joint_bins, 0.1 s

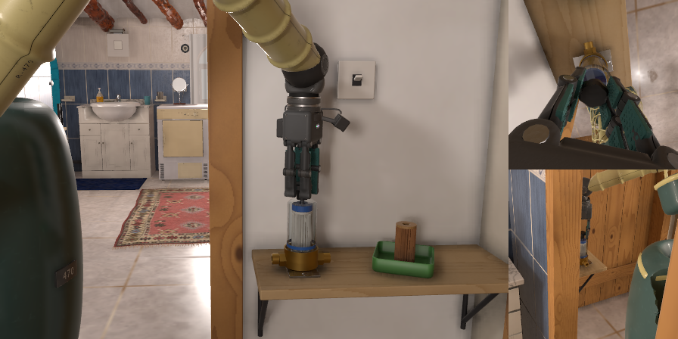R joints 142 -1 62 98 144 66 86, 563 240 988, 0 0 -100, -23 -97 0, 32. Torso joints 442. Camera 665 -703 1194, -20 96 -18, 98 20 0

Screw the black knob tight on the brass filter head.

122 131 135 128 119 133 101 105 128
